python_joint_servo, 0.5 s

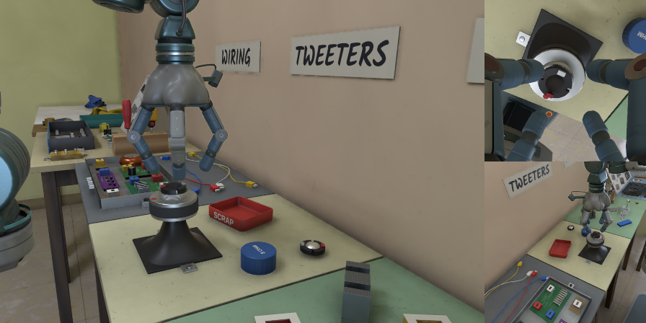R joints -24 23 -10 110 0 79 103, 491 72 161, 0 0 -100, -20 -98 0, 65, tips 0 -42 157, 42 0 157, 0 42 157, -42 0 157. Torso joints 462. Base. Camera 381 -520 318, 34 91 -25, 94 -35 1
arm.servo_j([-0.417, 0.403, -0.175, 1.927, -0.006, 1.385, 1.791])
arm.gripper.move(0.065)
arm.move_thumb(0.000, -0.042, 0.157)
arm.move_index(0.042, 0.000, 0.157)
arm.move_middle(0.000, 0.042, 0.157)
arm.move_ring(-0.042, 0.000, 0.157)
torso.move(0.462)
base.move(0.000, 0.000, 0.000)

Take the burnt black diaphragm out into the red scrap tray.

arm.servo_j([-0.514, 0.512, -0.177, 2.040, 0.007, 1.273, 2.228])
arm.move_middle(0.000, 0.041, 0.157)
arm.move_ring(-0.041, 0.000, 0.157)
